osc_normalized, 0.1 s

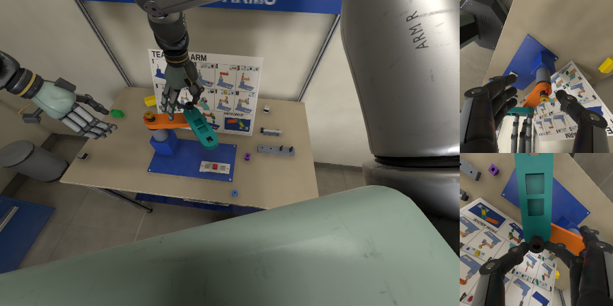R 565 28 1094, 4 2 -100, -36 93 0, 23, tips 0 -21 144, 23 77 146, 0 20 146, -23 81 144. L 529 284 1109, 9 -40 -91, 98 22 0, 65, tips 0 42 145, 23 -40 147, 0 -40 147, -23 -40 147. Base. Camera 121 -13 1481, 49 -11 -86, -22 -98 0

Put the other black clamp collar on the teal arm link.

[0.001, 0.002, -0.004, 0.000, 0.000, 0.000, 0.88, 0.000, 0.000, 0.000, 0.000, 0.000, 0.000, 0.000, 0.000, 0.000, 0.000, 0.000, 0.000, 0.000, 0.000, 0.000, 0.000, 0.000, 0.000, -0.04, 0.000, 0.000, 0.000, 0.000, 0.000, 0.000, 0.000, 0.000, 0.000, 0.000, 0.000, 0.000, 0.000, 0.000, 0.000]
